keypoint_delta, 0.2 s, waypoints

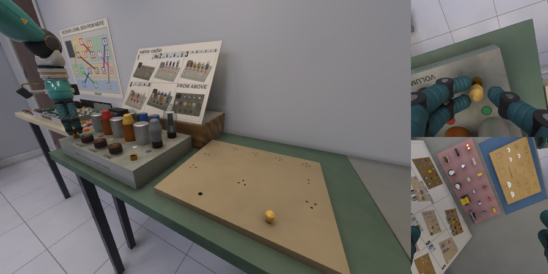R 383 -98 -241, 0 100 1, -66 -1 75, 126, tips 0 -75 146, 12 74 147, -12 74 147. L -424 164 461, 0 100 1, -66 -1 75, 17, tips 0 18 146, 12 -17 147, -12 -17 147. Base. Head 49 23. Camera 236, 0 39 92, 100 0 0

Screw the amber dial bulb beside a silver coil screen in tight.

R500500500 L498500498492500485512500515t500500500i500500500m500499501
